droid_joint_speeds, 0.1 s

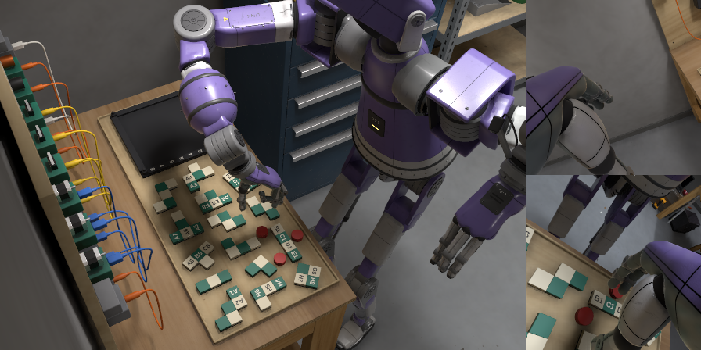R joints 107 37 -108 108 114 -66 -102, 355 -64 115, 22 11 -97, -92 35 -17, 62, tips 15 8 124, 24 85 125, 6 86 125, -10 40 66. L joints 83 108 -26 124 106 -85 24, 302 384 433, 0 0 -100, -100 0 0, 96, tips 15 12 123, 21 -106 124, 4 -106 125, -13 -107 122. Torso joints 498. Base. Camera 914 570 1260, -42 -47 -77, -76 65 2

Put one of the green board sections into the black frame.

[0.11, -0.10, -0.28, -0.07, 0.36, -0.34, -0.26, 0.35, 0.000, 0.000, 0.000, 0.000, 0.000, 0.000, 0.000, 0.000, 0.000, 0.000, 0.000, 0.000, 0.00, 0.00, 0.01, -0.01, 0.00, 0.00, -0.01, 0.00, 0.000, 0.000, 0.000, 0.000, 0.000, 0.000, 0.000, 0.000, 0.000, 0.000, 0.000, 0.000, -0.002, 0.000, 0.000, 0.00]
